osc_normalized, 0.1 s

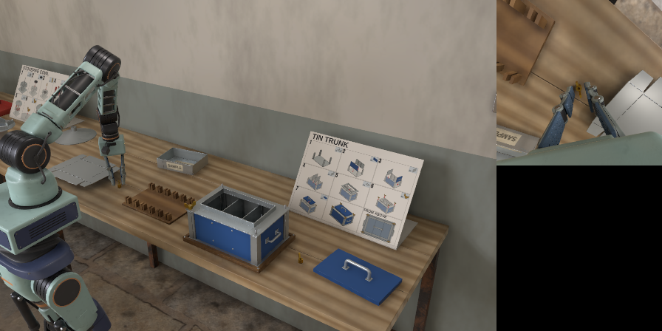R 484 205 39, 0 0 -100, -76 66 0, 26. Base. Camera -611 -1253 972, 72 53 -45, 58 -81 -3

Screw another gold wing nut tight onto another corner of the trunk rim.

[-0.002, -0.001, -0.011, 0.000, 0.000, 0.000, 0.62, 0.000, 0.000, 0.000]
